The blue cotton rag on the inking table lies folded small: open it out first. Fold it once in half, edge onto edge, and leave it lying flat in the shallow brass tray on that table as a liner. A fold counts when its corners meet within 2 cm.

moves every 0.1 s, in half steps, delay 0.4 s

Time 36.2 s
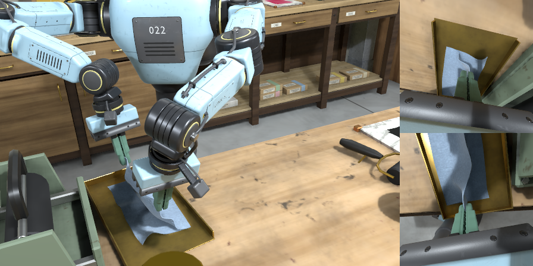C528 R451628451517598489413510452002e378546482 L476624403478595524413492452001e521565457

L502500500500500500500
R498502500502500500500
L500500500
hold
hold
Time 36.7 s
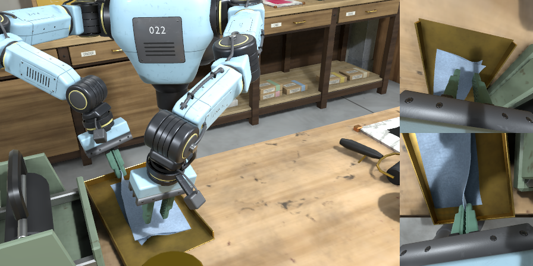C528 R448635449523597493414517452002e373553484 L473629402475595521413488452026e519568457

hold
R502500500500500500512 L498496499498498500500
R502500500500500500524 L493492496
L492486494496500501500
R498500500 L490478494
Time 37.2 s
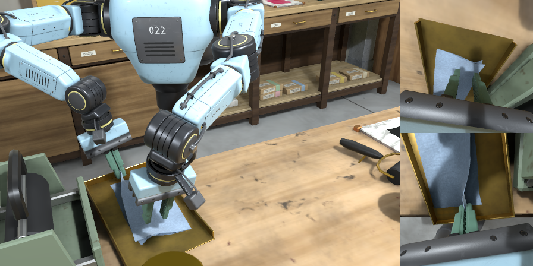C528 R448635449523597493414518453002e373553484 L473629402475595521413488452026e519568457

R493494498 L493466496
R488488495e491488506 L494456500498500500505
R488484493e493486506 L503458503492498500500e552460493
R492484494e491488506 L511462510487496499500
R493484496 L512466515485498498500
